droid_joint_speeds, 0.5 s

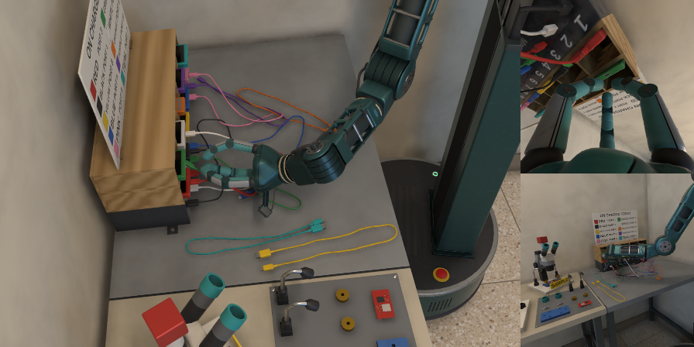R joints -63 23 70 -54 -83 54, 508 362 152, 100 2 4, -4 37 93, 15, tips 0 -15 152, 14 8 153, -14 8 153. Torso joints 654. Base. Camera 245 1081 1058, 13 -61 -78, -99 -14 -6

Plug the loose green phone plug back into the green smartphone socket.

[0.13, -0.35, 0.58, 0.58, 0.67, 0.38, 0.89, 0.000, 0.000, 0.000, 0.000, 0.000, 0.000, 0.000, 0.000, 0.000, 0.000, 0.000, 0.000, 0.000]
